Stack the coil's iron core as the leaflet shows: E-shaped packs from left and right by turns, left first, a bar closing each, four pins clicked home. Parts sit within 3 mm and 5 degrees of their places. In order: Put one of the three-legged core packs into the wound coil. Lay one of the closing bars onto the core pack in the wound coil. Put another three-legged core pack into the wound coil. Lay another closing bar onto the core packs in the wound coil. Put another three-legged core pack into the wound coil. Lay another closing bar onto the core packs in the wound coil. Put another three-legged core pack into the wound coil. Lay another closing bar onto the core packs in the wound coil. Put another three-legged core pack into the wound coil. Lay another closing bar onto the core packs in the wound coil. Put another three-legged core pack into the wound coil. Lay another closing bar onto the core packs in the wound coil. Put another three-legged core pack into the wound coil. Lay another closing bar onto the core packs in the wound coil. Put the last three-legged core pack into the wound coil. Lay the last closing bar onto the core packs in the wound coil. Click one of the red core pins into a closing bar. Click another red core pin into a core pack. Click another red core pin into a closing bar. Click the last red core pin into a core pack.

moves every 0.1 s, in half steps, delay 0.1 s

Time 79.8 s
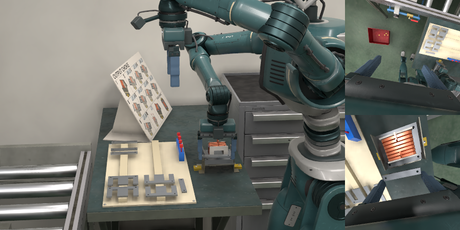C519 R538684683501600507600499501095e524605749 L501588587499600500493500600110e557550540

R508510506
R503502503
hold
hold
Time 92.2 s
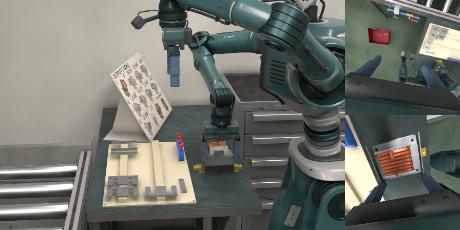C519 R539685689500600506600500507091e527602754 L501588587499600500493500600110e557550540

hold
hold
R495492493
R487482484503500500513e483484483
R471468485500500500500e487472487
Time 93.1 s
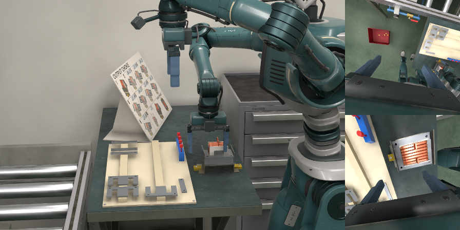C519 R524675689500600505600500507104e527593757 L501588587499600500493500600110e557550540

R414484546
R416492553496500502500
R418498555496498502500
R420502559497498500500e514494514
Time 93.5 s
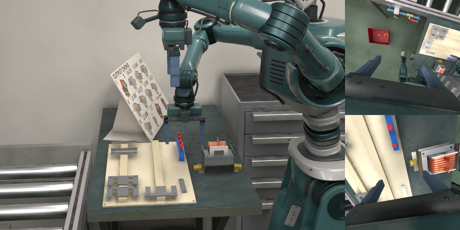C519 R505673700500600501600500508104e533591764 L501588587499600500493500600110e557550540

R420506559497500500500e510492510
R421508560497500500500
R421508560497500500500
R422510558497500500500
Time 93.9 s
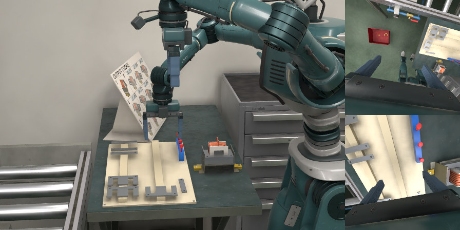C519 R488674713500600499600500508104e535590765 L501588587499600500493500600110e557550540

R422514558497500500500
R422516558496500502500
R421518557496498502500
R424522557497498500500
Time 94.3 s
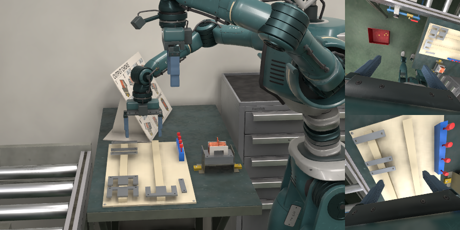C519 R470678726500600496600500508104e531594761 L501588587499600500493500600110e557550540

R429526553497500500500
R442530543497500500500
R458532533
R475528518
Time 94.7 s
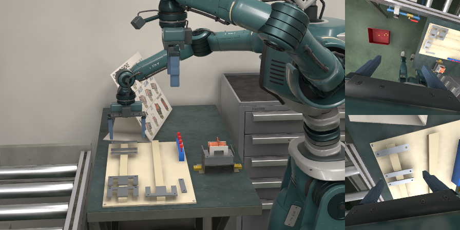C519 R457684736501600493600499508104e525601752 L501588587499600500493500600110e557550540

R488522508
R496512505
R499504502
hold
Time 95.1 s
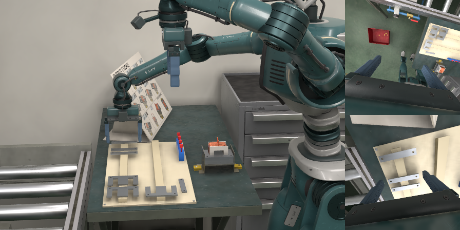C519 R455688737501600494600500508104e524603750 L501588587499600500493500600110e557550540

hold
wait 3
R500514497499502502500
R500528497
R500530497
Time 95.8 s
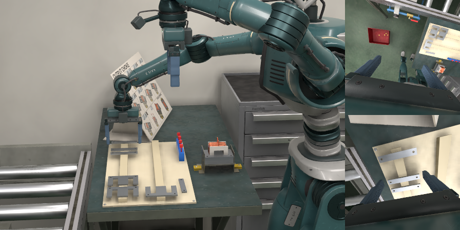C519 R456691736500600493600500508104e524605749 L501588587499600500493500600110e557550540

R500522500
R500514500
hold
hold
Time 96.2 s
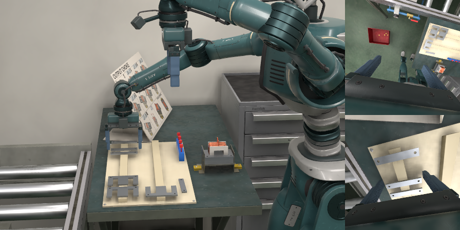C519 R455694736500600493600501507104e523607747 L501588587499600500493500600110e557550540

R500500500501500498460
R500500500501500498460
R500500500500500500460
R502500501500500500490
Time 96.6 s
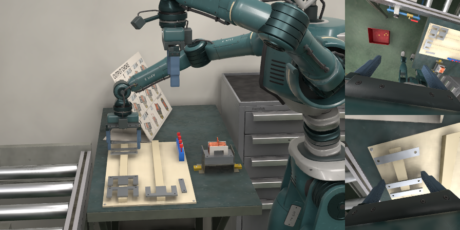C519 R455694736500600494600500508095e523607747 L501588587499600500493500600110e557550540

R502498501500500500490
R503488500500500500490
R507476498
R525464494
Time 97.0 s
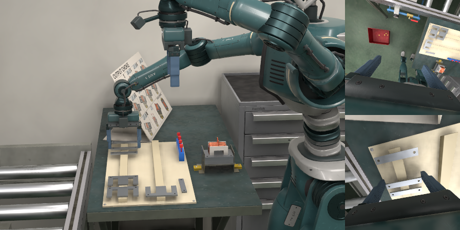C519 R456691736500600494600500508095e524605749 L501588587500600500493500600110e557550540

R544456489
R565456486
R583462482498498499500e554456567
R596472479498496499500e558464562
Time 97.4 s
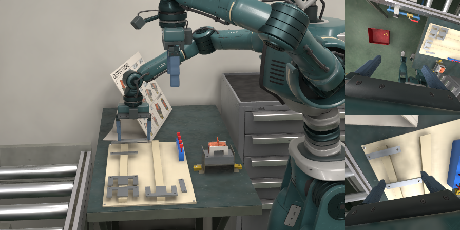C519 R470682733500600494600501508095e534596763 L501588587500600500493500600110e557550540

R600482478e556474552
R603490477498498499500
R603494477
R604498479500498497500
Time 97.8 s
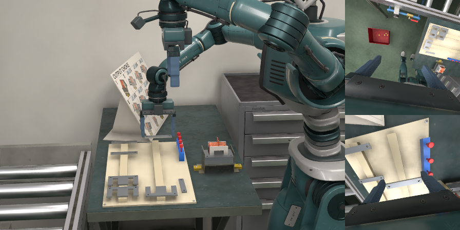C519 R493679729500600493600501510095e547592774 L501588587500600500493500600110e557550540

R603502480500496497500
R602504479
R602504479
R602506479500498500500
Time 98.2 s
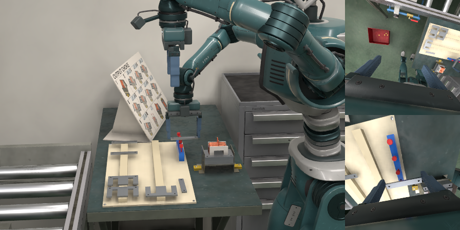C519 R515679724500600493599500511095e559593781 L501588587500600500493500600110e557550540

R597512478500496500500
R580516480
R563518482
R544516484
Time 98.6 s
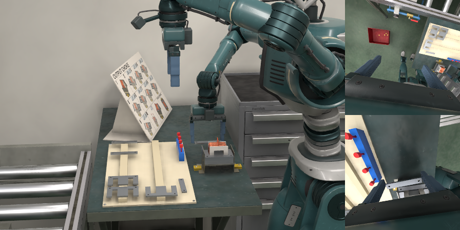C519 R534683720500600493599501513095e566594783 L501588587500600500493500600110e557550540

R524512489498500499500
R511506493
hold
hold
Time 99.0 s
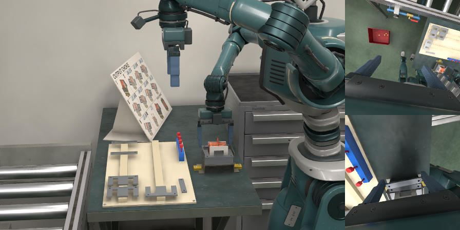C519 R537684718501600492599500513095e566595783 L501588587499600500493500600110e557550540

hold
R499502494e485494496
R500504487e478498492
R497502488
R496500492
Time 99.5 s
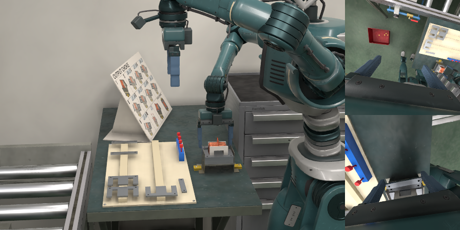C519 R537685716501600492599500513095e563595782 L501589587500600500493500600110e557550540

R498500493500502500500
R499500492500506500500
R500500490500508500500
R502500491500508500500
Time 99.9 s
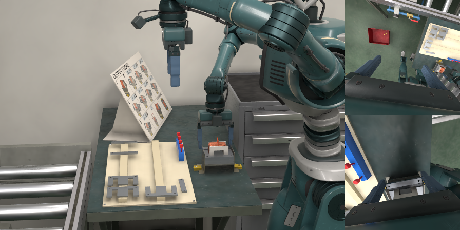C519 R537685715501600492600500510095e560595781 L501588587499600500493500600110e557550540

hold
R501502498500502500510
R500502500500500500506
R500500500
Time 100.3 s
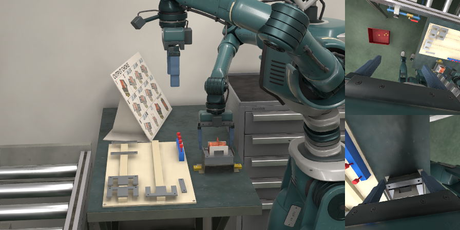C519 R537685714501600492600500507100e560596781 L501588587499600500493500600110e557550540

hold
hold
R499500507
R500498513
R500500510
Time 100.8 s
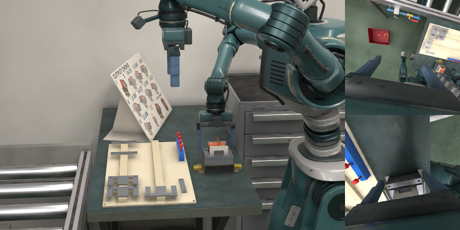C519 R537685715501600492600500507101e562595781 L501588587500600500493500600110e557550540

R500504503
hold
R500502500
R500500500500500500490
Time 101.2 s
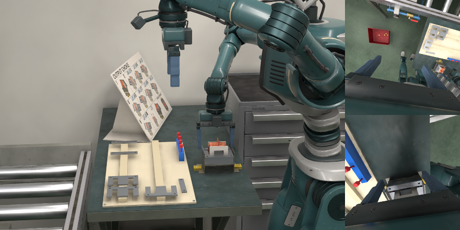C519 R537685715501600492600500507101e562595781 L501588587500600500493500600110e557550540

R500500500
hold
hold
hold
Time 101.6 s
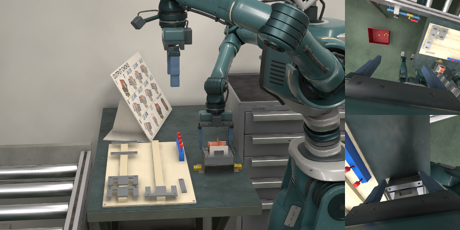C519 R537685715501600492600500507091e562595781 L501588587499600500493500600110e557550540

R499500494
R502500488
R502500488
R501500493
